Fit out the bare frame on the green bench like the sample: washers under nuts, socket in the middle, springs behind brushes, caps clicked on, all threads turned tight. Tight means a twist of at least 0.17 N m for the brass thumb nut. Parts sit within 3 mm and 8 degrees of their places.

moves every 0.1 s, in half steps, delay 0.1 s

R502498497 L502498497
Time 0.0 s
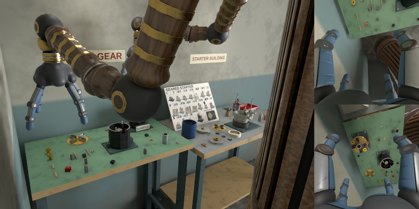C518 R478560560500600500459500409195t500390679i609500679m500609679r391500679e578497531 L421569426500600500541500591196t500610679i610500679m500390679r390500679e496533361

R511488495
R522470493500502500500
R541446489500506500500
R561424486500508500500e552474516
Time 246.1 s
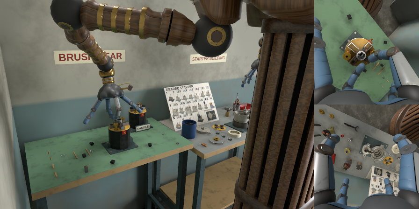C518 R677579618500600500402500483195t500390679i609500679m500609679r391500679e737546541 L453603505519595474552468421021t500520663i645500658m500480662r355500658e436486432

L474464421517536492500i501500499e507476405
L465498399528560488500e510502369
L464520393531570487500e515522360
L464528400531570490500e523528370
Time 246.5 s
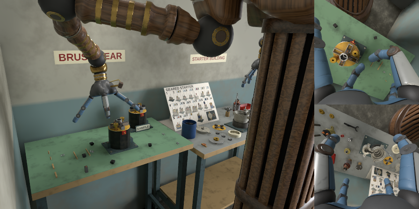C518 R677579618500600500402500483195t500390679i609500679m500609679r391500679e737546540 L447597487518597483522479405023t500521662i646500657m500479663r354500658e437480411

L468530408529568493500e530528378
L470532412528568498500e535532388
L473536416527566499500e542550386
L475542420526564501500
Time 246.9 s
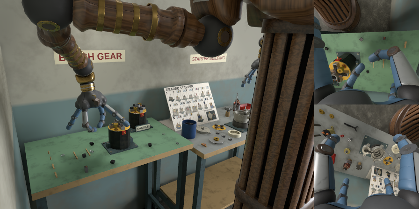C518 R677578618500600500402500483195t500390679i609500679m500609679r391500679e737546541 L439604468517598495470501405023t500521662i646500657m500479663r354500658e444487383

L476546425525562503500
L475550430524560504500
L480560438523554506500
L483564450518544505500e531546458
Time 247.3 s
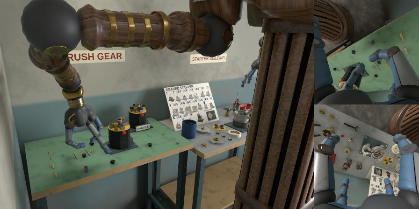C518 R677578618500600500402500483195t500390679i609500679m500609679r391500679e737546541 L434615453516598507430516430023t500521662i646500657m500479663r354500658e454498362

L492558473509524504500
L497542491502508504500
L501526498
L501512498
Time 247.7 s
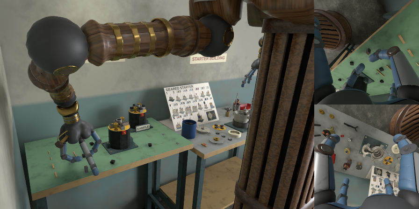C518 R677578618500600500402500483195t500390679i609500679m500609679r391500679e737546541 L432627448516598511420519444023t500521662i646500657m500479663r354500658e458507357

hold
hold
hold
hold
hold
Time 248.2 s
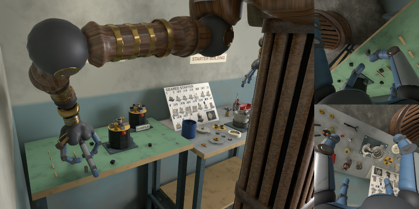C518 R677578618500600500402500483195t500390679i609500679m500609679r391500679e737546541 L432628448515598510420518443023t500521662i646500657m500479663r354500658e458508357

hold
hold
L500498500
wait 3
L503510499501502498500
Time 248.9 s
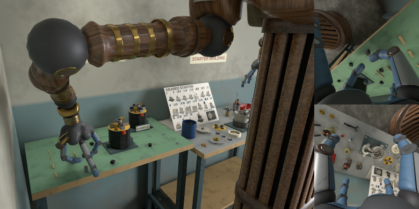C518 R677579618500600500402500483195t500390679i609500679m500609679r391500679e737546541 L432628448515598510420518443023t500521662i646500657m500479663r354500658e458508357

L504524501
L503536502502504501500
L502540501502504501500e496526509
L501532498e494520513
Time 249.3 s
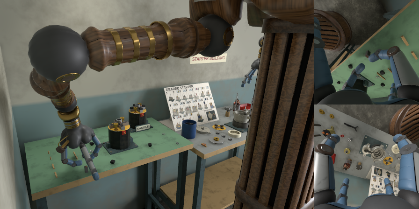C518 R677579618500600500402500483195t500390679i609500679m500609679r391500679e737546541 L432633449516598511419519445023t500521662i646500657m500479663r354500658e458512358

L501522498t500498500m500503500
Lt500495500m500505500
Lm500505500
L501498498t500495500m500505500
